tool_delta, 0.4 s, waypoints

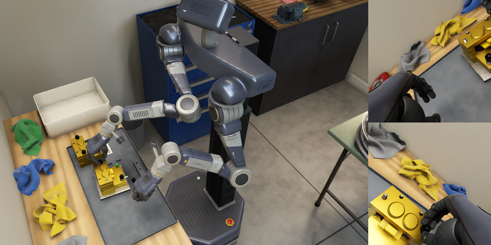R -367 1154 922, 0 100 0, -87 0 -49, 8, tips 14 35 124, 25 57 126, 6 58 125, -10 41 57, -22 41 52. L -154 1149 743, 0 100 0, 88 0 48, 28, tips 15 -25 124, 23 -68 126, 6 -68 126, -10 -40 66, -22 -39 60. Base. Camera 1272, 0 71 71, 100 0 0

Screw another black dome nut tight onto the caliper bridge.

R499502500500499556492t504518493i496490496m500493496r500502499l500501499 L501499500500500500501t500500500i500500499m500500500r500500500l500500500 B500500500
